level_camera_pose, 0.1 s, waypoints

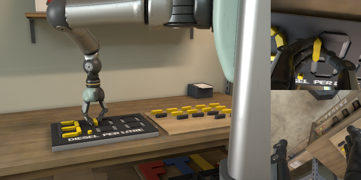R 586 148 951, 0 100 0, -96 0 29, 126, tips 0 -75 145, 23 74 147, 0 74 147, -23 74 147. L -179 378 1067, 0 100 -1, 94 1 34, 14, tips 0 18 144, 23 -13 146, 0 -14 147, -23 -15 146. Base. Camera 425, 0 23 97, 100 1 0
R647537488500600500404500529126t500500500i500500500m500500500r500500500 L455594517500600499594501534014t500500500i500500500m500500500r500500500 B500500500

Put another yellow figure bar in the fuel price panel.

L455594516500600499594500533033t500511500i500487500m500487500r500491500
